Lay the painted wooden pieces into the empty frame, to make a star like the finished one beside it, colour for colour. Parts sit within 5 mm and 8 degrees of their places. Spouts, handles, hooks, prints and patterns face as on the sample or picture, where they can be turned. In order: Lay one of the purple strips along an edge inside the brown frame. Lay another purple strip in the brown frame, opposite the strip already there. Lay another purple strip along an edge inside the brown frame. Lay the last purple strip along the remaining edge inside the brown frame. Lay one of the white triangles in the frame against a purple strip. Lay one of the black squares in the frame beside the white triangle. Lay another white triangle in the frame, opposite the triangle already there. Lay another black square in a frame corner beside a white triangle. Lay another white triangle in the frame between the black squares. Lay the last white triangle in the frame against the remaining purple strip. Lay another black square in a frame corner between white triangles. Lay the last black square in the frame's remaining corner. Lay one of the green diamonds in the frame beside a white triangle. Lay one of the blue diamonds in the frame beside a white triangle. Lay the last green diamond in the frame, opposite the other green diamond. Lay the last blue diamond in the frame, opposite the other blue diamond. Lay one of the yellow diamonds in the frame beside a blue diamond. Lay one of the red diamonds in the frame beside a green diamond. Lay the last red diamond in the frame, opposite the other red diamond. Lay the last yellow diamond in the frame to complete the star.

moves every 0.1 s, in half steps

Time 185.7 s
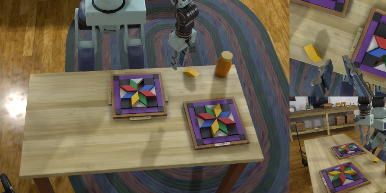C554 R548798511500600500423500436032e505663550

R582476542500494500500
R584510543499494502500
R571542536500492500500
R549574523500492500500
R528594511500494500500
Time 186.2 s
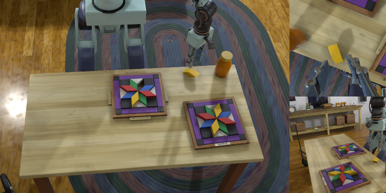C554 R566808520499600500427499431045e517669551

R511596505501494498500
R504582502501492498500
R500560500
R500540500498496499500
R500520500498496499500
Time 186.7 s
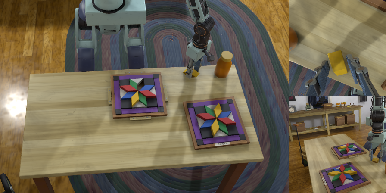C554 R567824520499600500431499428045e527680545

R498508499
hold
R500500500
hold
R500488500
R500472500
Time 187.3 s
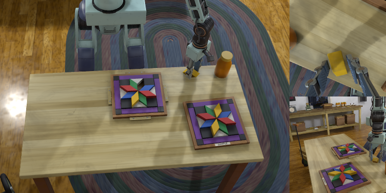C554 R567825520499600500432499427045e527680545

R500476500
R500496500
R500508500
R501508498
hold
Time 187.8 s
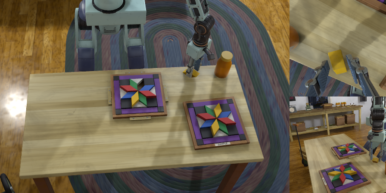C554 R567823520499600500432499427045e526679546

hold
R500500500500500500482
hold
hold
hold
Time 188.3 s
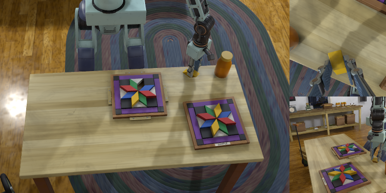C554 R567823520499600500432499427031e526679546

hold
hold
R498498499501500498495
R498494499504500497500
R497490496508500493500
R494490490516500485500
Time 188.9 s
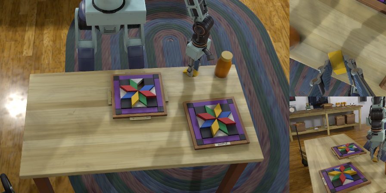C554 R567822520501600502432503427030e524679543

R490490484525500476500
R489490481528500474500
R488492483528500474500
R488496483528500474500
R488500483528500474500
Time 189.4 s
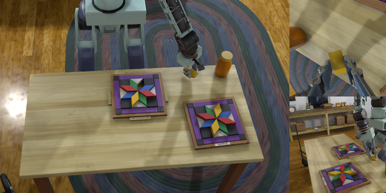C554 R564820516523594526436535432030e503682520

R488502483528500474500
R490502484528500474500
R490504484528500474500
R488508483528502474500
R489510486527502475500
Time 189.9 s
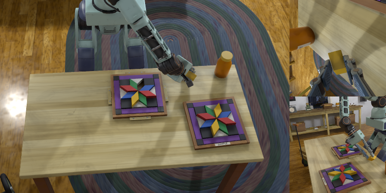C554 R562821512544576548448565445030e481699501

R491510487525500476500
R494510490521500479500
R493508492514500485500
R497504496508500493500
hold
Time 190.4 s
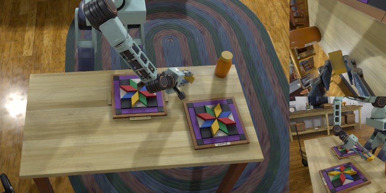C554 R560822509555558560460581458030e470715494

hold
hold
R498504499
R498508499
R500508500
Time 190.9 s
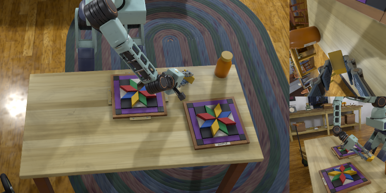C554 R560823509555558560460581458030e470716494

R502506501
hold
R498502499500500500510
R497500496500500500505
R495500493
